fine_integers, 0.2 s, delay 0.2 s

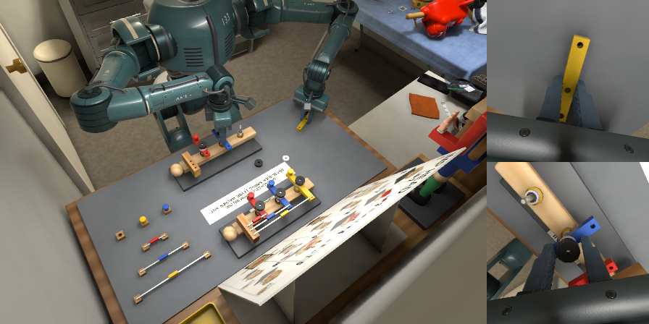R 339 -102 970, 0 0 -100, 90 -43 0, 33. L 383 228 884, 0 0 -100, -93 -36 0, 15. Base. Camera 895 -431 1699, -48 36 -80, 58 82 2
33909,-10172,97013,-26536,-16764,12,3313,38335,22846,88400,-25886,17770,3,1485,0,0,0

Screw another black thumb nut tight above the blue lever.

33933,-10161,96991,-26989,-15999,15,3313,38373,22871,88300,-25877,17761,6,0,14,1,0
